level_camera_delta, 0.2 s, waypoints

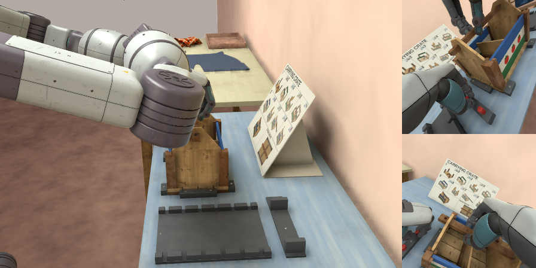R -33 450 1251, 5 99 10, 100 -5 5, 15, tips 22 41 153, 30 76 154, 6 76 155. L -60 573 1401, 6 100 -2, -88 6 47, 2, tips 22 -45 153, 30 -66 154, 5 -68 154. Base. Camera 623, -1 38 92, 100 3 0

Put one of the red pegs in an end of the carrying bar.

R500499500500500500487t500500500 L500480500500500500499t500494498i500503499m501504499 B500500500
